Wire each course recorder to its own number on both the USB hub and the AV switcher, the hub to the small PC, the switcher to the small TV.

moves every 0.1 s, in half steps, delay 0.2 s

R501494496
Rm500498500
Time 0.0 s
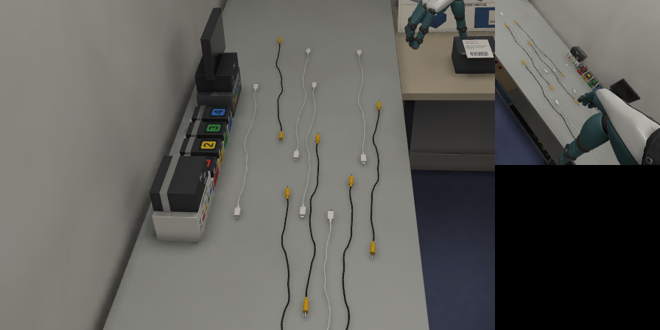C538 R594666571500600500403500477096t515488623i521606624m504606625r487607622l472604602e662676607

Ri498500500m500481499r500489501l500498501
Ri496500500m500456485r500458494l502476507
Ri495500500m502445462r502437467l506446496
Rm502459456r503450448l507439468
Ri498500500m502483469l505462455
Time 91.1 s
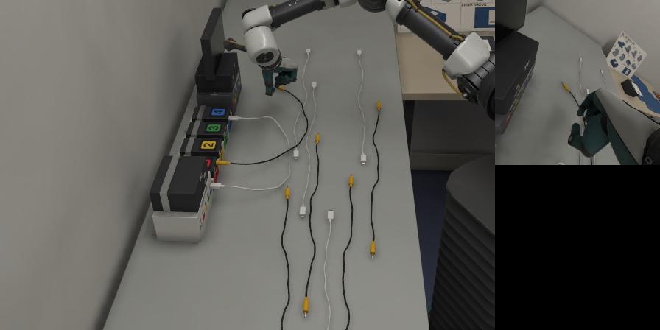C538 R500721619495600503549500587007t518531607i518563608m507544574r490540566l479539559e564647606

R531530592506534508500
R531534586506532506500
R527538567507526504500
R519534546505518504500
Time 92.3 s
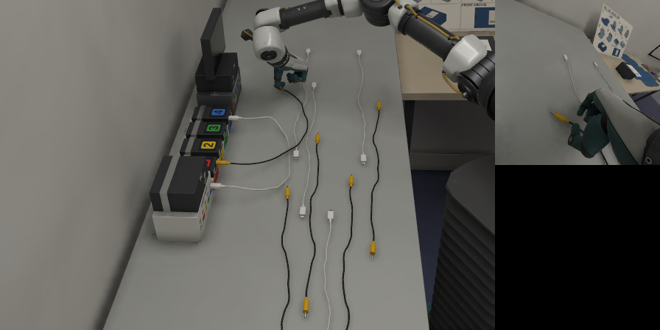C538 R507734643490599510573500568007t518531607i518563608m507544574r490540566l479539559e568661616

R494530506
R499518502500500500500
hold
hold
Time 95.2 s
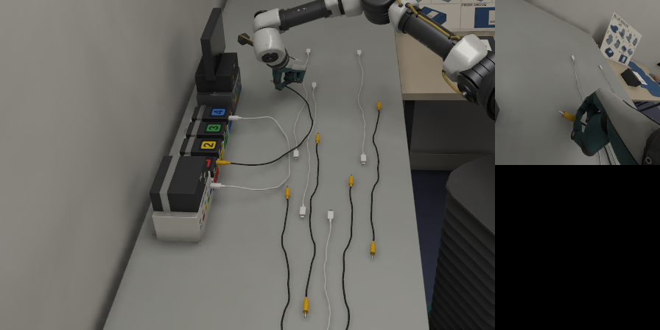C538 R506730634492599506556500583000t517539606i519552608m507545563r490542557l478541551e572658618

R447492422497446491500t503517489i504483488m500499502r500500501
R433504441498456493500t502514491i503486490m500499502r500500502l501499502
R436512469499474497500t502512493i502488492m500499503r500499502l500499502
R454508492t502509495i502491494m500500503r500499502l500499502
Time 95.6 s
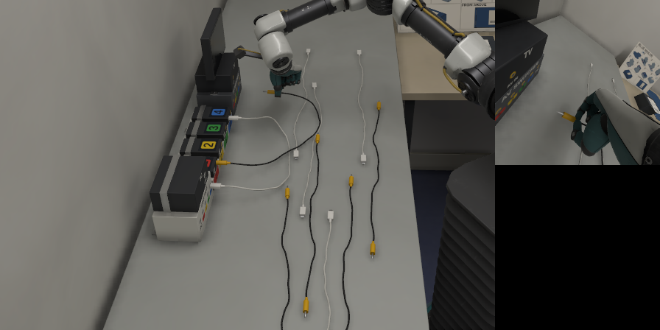C538 R499727618497600502520499598000t517538607i519551608m507544565r490542557l479541552e566648608

R479502500497498501500t501506497i501494496m500500503r500499502l500499502
R496496501t501505497m500500503r500499503l501499502
Rt501506497
Rt501507496i501493496
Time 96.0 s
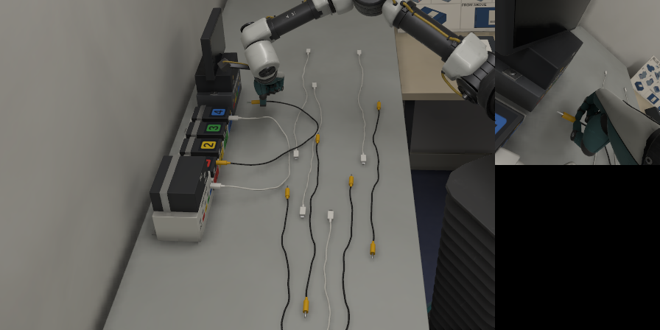C538 R490730615498600501512500599000t517538607i519552609m507544568r490541560l478540555e561648602

R503496499t501508496l500500501
Ri502492495
Rt502509495i502491494
hold
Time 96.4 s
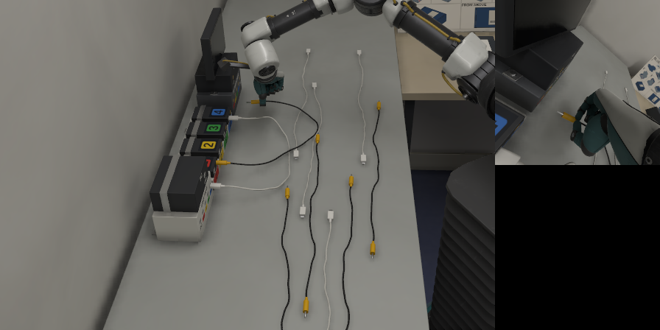C538 R490729616497600500512500599000t517538607i519552609m507544570r490540562l479539556e561648602

Rt502511495i502490494
hold
R500496500t502512494i502489493r500501499l500500499
R491496503500504500500
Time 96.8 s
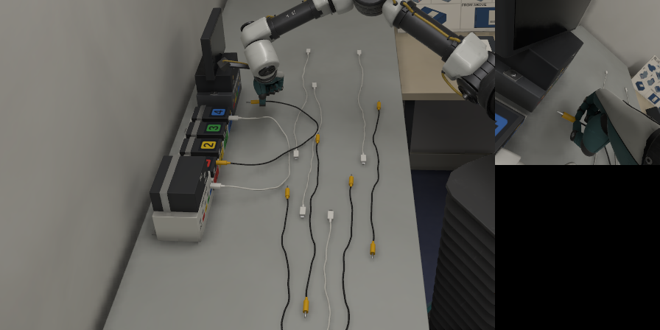C538 R490729616497600500512500599000t517538607i519552609m507544570r490541562l478539556e561648602

R477496505499510502500t502513492i502488491m500500499
R472496508499514502500
R472494508502512501500t502514492i503487491
R479494506
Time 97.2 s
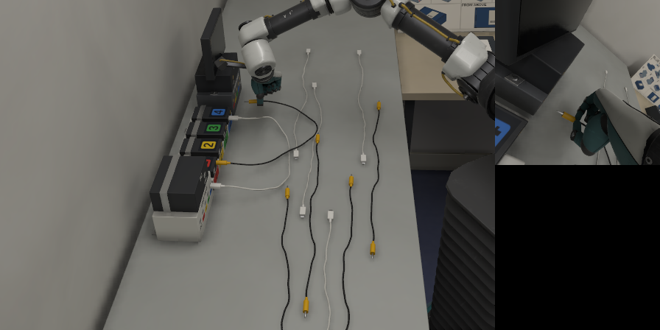C538 R486730617497600500518500598000t517538607i520552609m507544569r490541561l478539556e557649598

R485494501499502502500t502515491i503486490r500500499l501501499
R494496500
R496496499t503516490i504485489m500500499
R498496499
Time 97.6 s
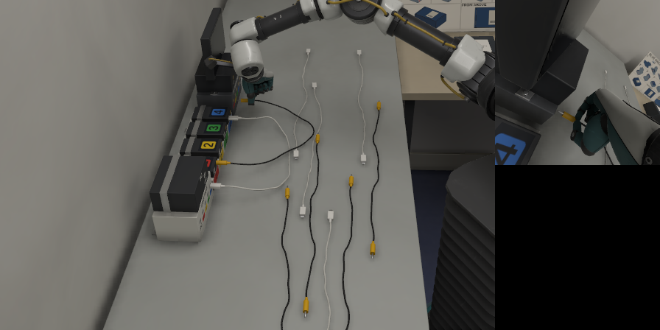C538 R482729618496600500521500598000t517538607i519552609m507544569r490541561l479540555e554651595

R496496499t503517489i504484488
R498496499
R498496499t503518488i504483487m499500499r500500499
R496494501
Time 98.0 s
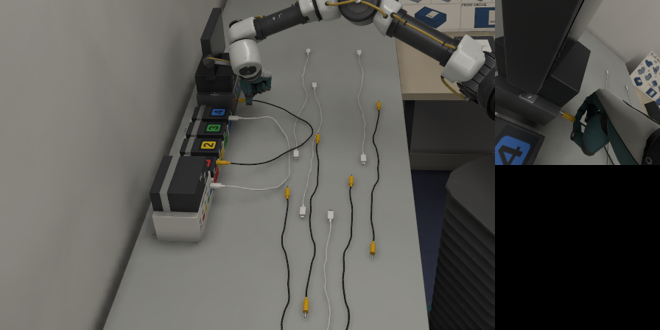C538 R481729618496600500521500598000t517538607i519552609m507544568r490541560l479540555e553651594

R493496502t503519487i504482486m500500499l500500499
R493496502
R494496500t504520486i504481485
hold
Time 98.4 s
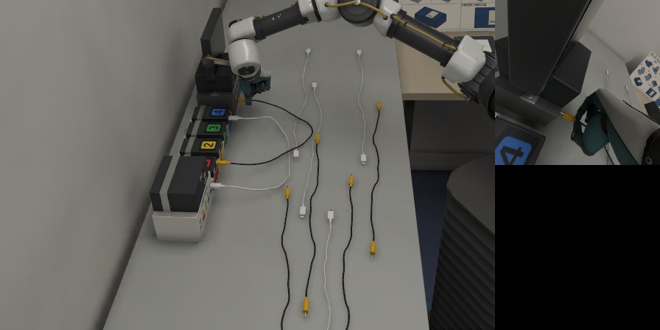C538 R481729618497600500521500598000t516538607i519552609m506544567r490541560l479540554e552652593

Rt505521485i505480484m500500499r500501499
hold
R496494499t505522484i505479483
R501494498
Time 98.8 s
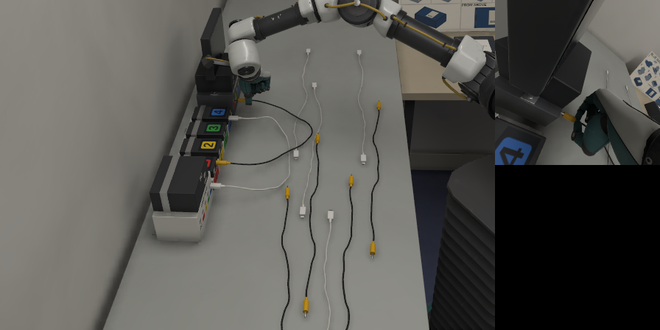C538 R481730618497600500521500598000t516538607i519552609m507544566r490542559l479540554e552652593

R504494499t505523483i505478482l500501499
R506496500
R513496498t505524482i505477481m500501499r499500499
R522494497t505525481i505477480
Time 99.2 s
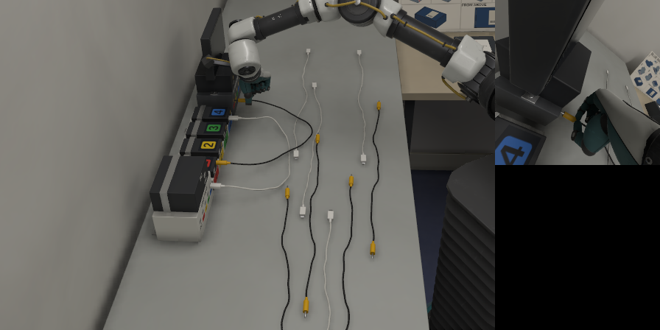C538 R481729618496600500521500598000t516538607i519552609m507544566r490542559l478541553e553651594

R531494495
R533494496t506526480i506476479m500500499r500500499
R531496495
R529496495501500498500t506527479i506476477l500500499
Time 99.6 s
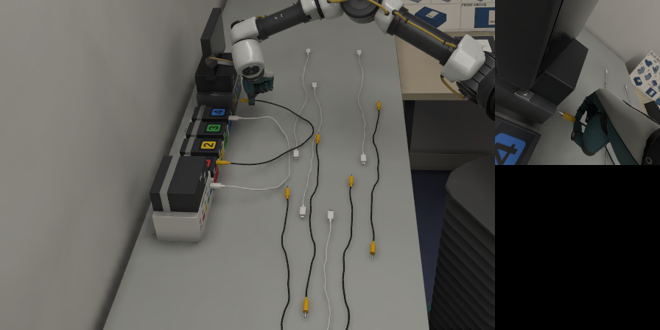C538 R486729617496600500521500598000t516538607i519552609m507545565r490542558l478541553e556649597

R523496495
R513496498t506527478i507475476
hold
R504496499t506528476i507474475m500500499r500501499
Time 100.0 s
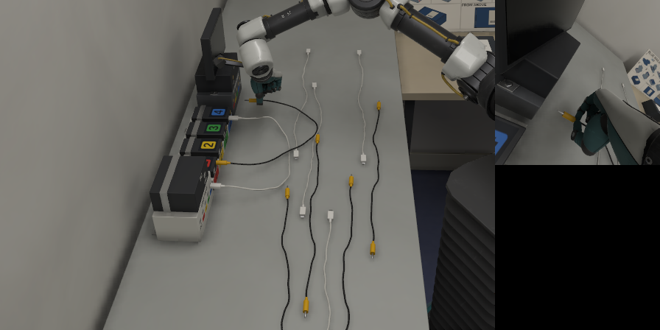C538 R490729617497600501521500598000t516539607i519552609m507545564r490542557l478541552e559648600

hold
hold
Rt506529475i507473473
hold
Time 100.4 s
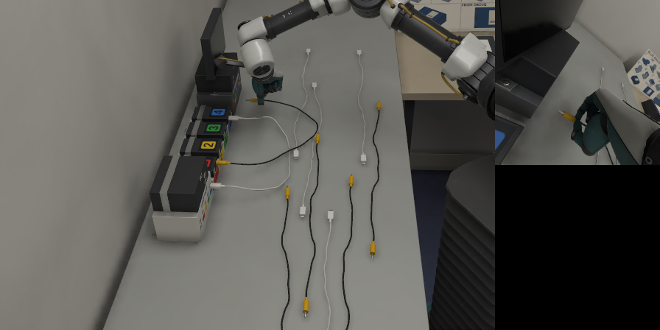C538 R490729617497600501521500598000t516539607i519552609m507545563r490543557l478541552e559648600

Rt507530474i508472472l500501499
hold
hold
R489494501501498503500
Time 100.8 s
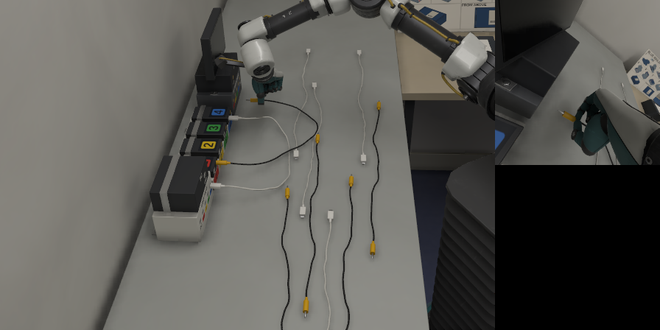C538 R490729617497600501521500598000t516540607i519552609m507545563r490543556l478542551e559648600

R477494501501496503500
R472494502500494500500
R477496501500494500500
R481496500499494502500
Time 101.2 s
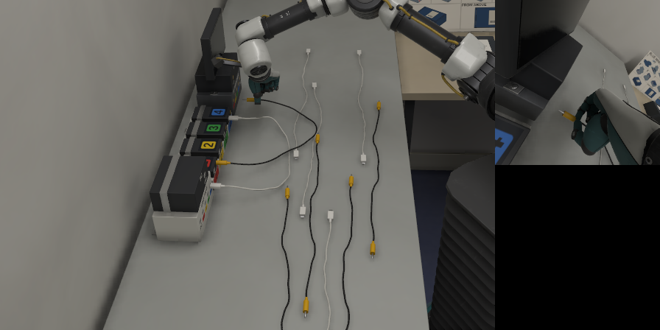C538 R486729617497600501518500598000t516540607i519553609m507545563r490543556l478542551e557649598

R487496500
R493494502
R496496501
R496496501
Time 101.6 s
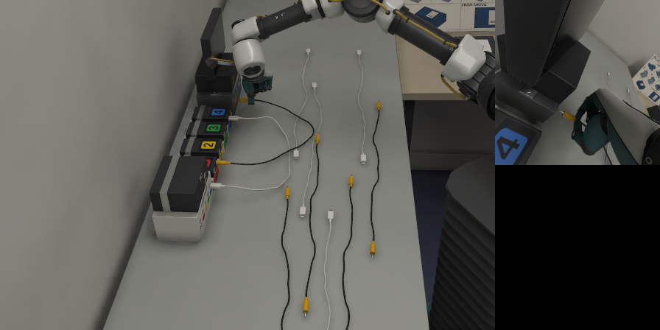C538 R482729617496600501516500599000t516540607i519553609m507545563r490543556l478542551e555650596

R496496499
R498496499
R498496499
R496494501
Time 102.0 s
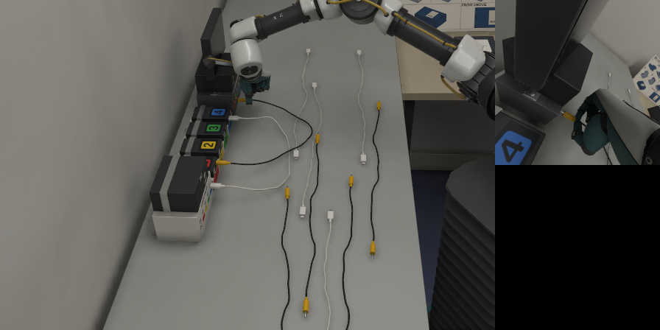C538 R481729618496600501516500599000t516540607i519553609m507545563r490543556l478542551e554650595

R496494501
hold
hold
R498496499
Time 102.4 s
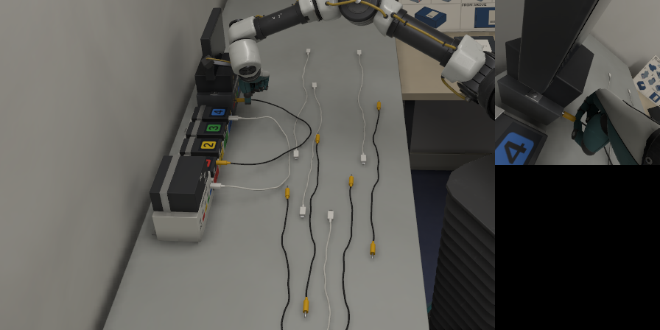C538 R480729618496600501516500599000t516540607i519553609m507545563r490543556l478542551e553651594

R492496499
R490496499
R490496499
R490494499
R488494498
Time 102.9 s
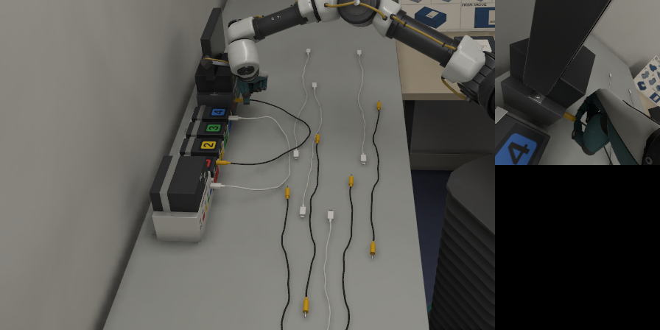C538 R479729618496600501516500599000t516540607i519553609m507545563r490543556l478542551e552652592

R488496498
hold
R490494499
R492494498
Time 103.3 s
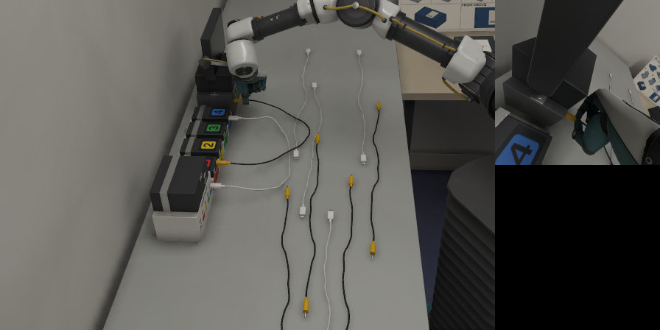C538 R478729618496600500516500599000t516541607i519554609m507545563r490543556l478542551e551653591

R490494499
hold
R487494500
hold
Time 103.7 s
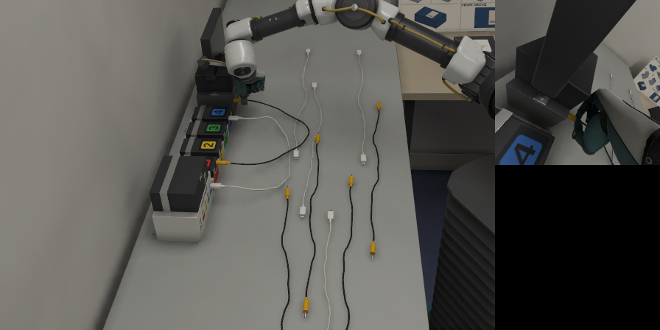C538 R477729618496600501516500599000t515541607i519554609m507545563r490543556l478542551e550653591

hold
R498496499500500500500
Rt508528475i508471472m500500499
R499494497t506521483i506477480m500500502r500499502l501499502
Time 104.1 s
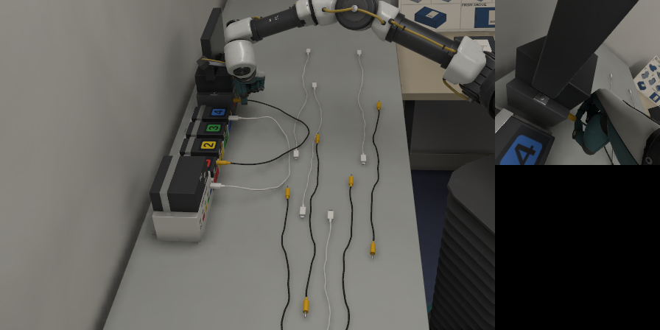C538 R477729618496600500516500599000t515541607i519554609m507545563r490543556l478542551e550653591

R501494496t504505494i502493493m500500506r500500504
R503494497501498503500t502493499i499507498m499499511r500498505l501497507
R503494497t502491501i499509499r500498507l500499504
R505492497t502490502i499509500m500499504l500499502
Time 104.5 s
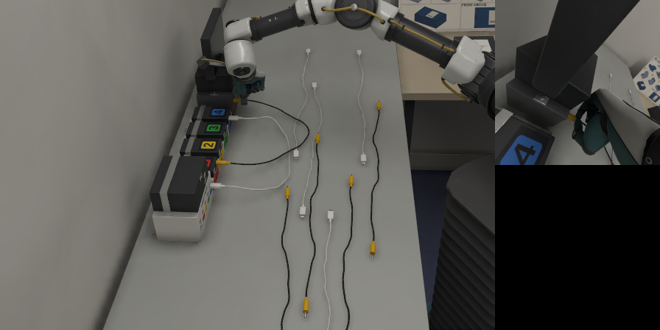C538 R478729618497600500517500599000t516540606i519554608m507544567r490542559l478541553e551653591

Rt501495501m500500501r500499503l500500502
R509494499t500499499i500501500r500500502
R507490498i500499500
R509484499t500501499l501500501
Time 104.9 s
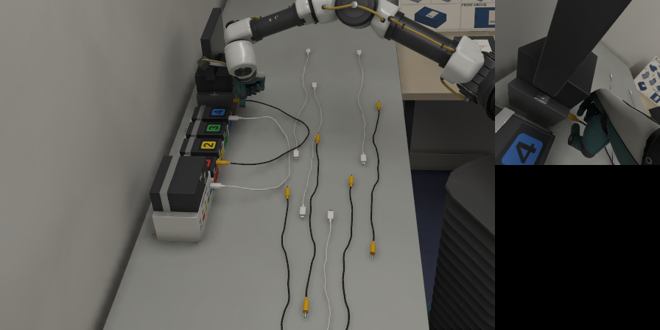C538 R478729617496600501516500599008t518531607i518563607m506543574r490540565l478539557e551652592

R511474499t500501500l501500501
R520458498
R529448495
R525458495
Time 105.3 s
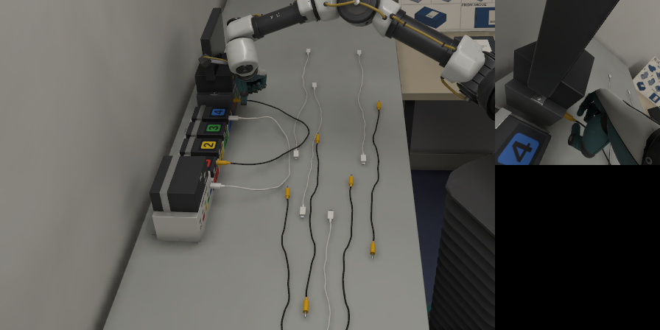C538 R479726617496600501516500599006t518532606i518562608m506543574r490540566l479539559e554649593

hold
hold
hold
hold
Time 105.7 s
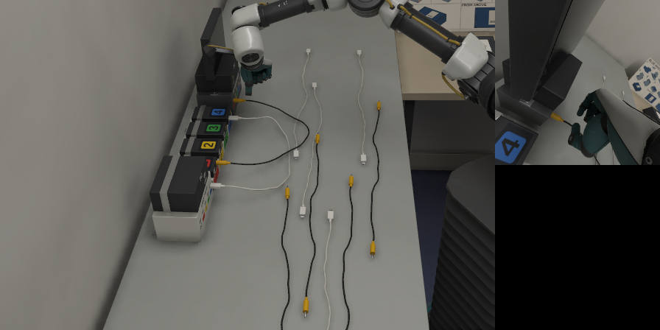C538 R482720617496600501516500599006t518532606i518562608m506543574r490540566l479539559e557646595

R524484491497510501500t500499500i500501500
R542474480494520504500
R556480470489534507500
R556498463486542510500
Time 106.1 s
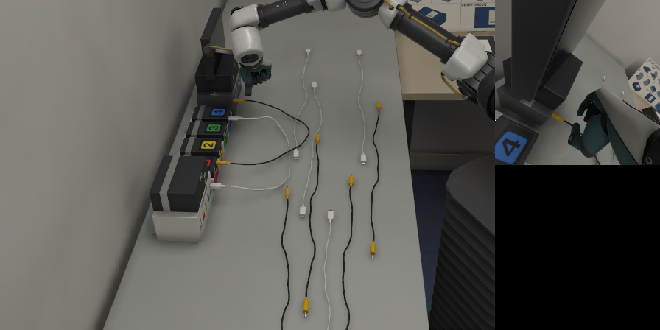C538 R484719616495600500520501598006t518532606i518563608m506543574r490540566l479539559e559645597

R543522465488542511500
R524532472491534508500
R509524484494520504500
R504508493497508501500
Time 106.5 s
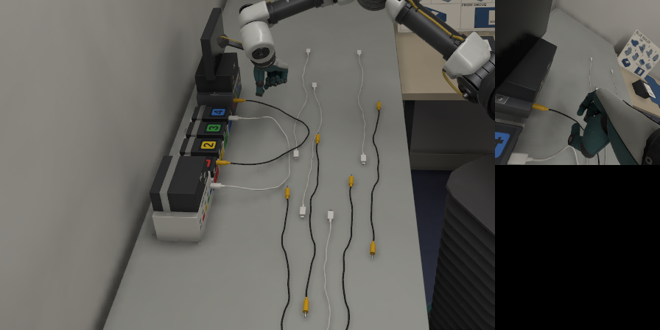C538 R493720609487599495544510589007t518531606i518563608m506543574r490540566l479539559e562645601

hold
R504494499
hold
B499501504
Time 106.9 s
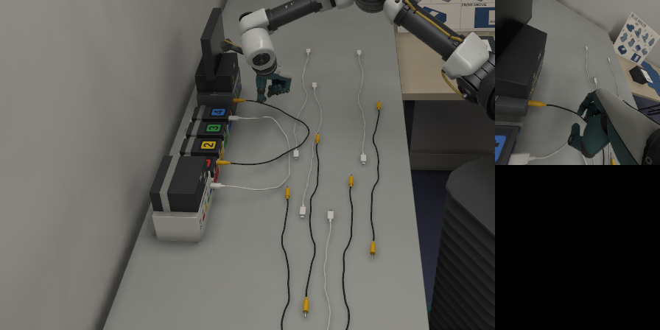C538 R493723608486599494550512586007t518531606i518563608m506543574r490540566l479539559e561645601

B498502516
B496504534
B494505550
B493507562
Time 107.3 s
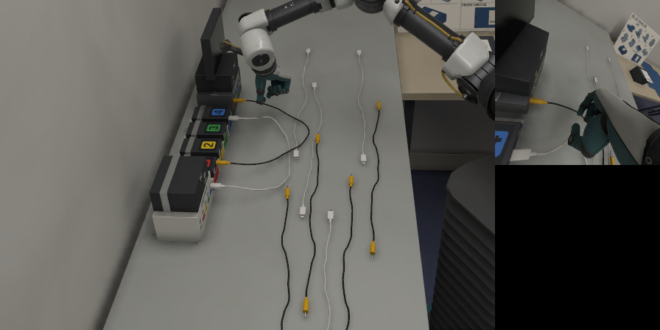C538 R490723600486599493545512588007t518531606i518563608m506543574r490540566l479539559e559645596

B492508569
B492508570
B492507565
B493506555
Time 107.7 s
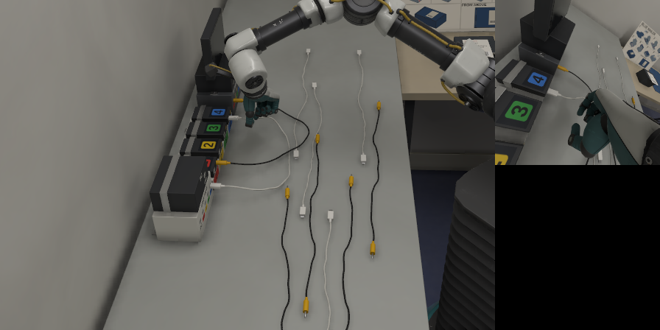C538 R482723572488599491531512594007t518531606i518563608m506543574r490540566l479539559e550645576

B495505541
B498503523
hold
hold
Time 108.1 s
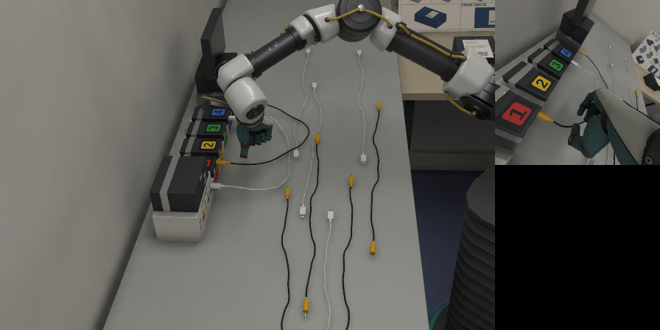C538 R480722545489599490516512598007t518531606i518563608m506543574r490540566l479539559e546645562

hold
hold
hold
hold
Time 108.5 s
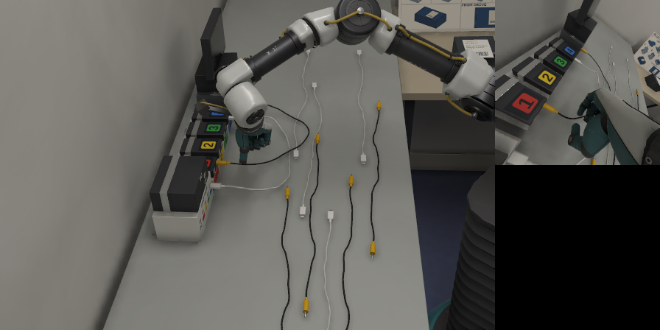C538 R479723545489599489516512598007t518531606i518563608m506543574r490540566l479539559e546645562

hold
hold
R513494492502514501500
R525490481502530501500
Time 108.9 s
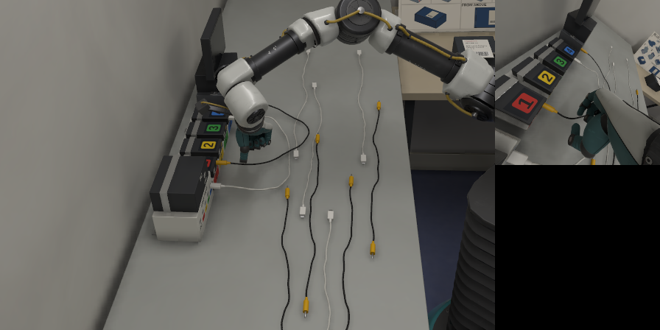C538 R480723545489599489516512598007t518531606i518563608m506543574r490540566l479539559e546645562

R537488470504544501500
R543490465504554499500
R543492464504560499500
R541494463504560499500
